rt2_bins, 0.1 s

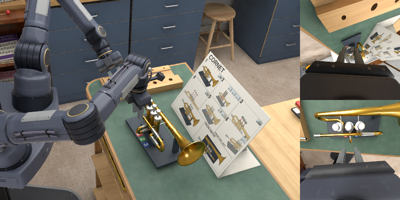R 489 45 177, 5 8 -100, 57 -82 -4, 25. L 393 280 118, 54 -53 -65, 84 32 44, 26. Base. Camera 541 -982 1130, -1 76 -65, 99 7 7

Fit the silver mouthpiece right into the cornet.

0 128 128 128 128 128 128 196 130 123 126 120 135 138 218 128 128 128
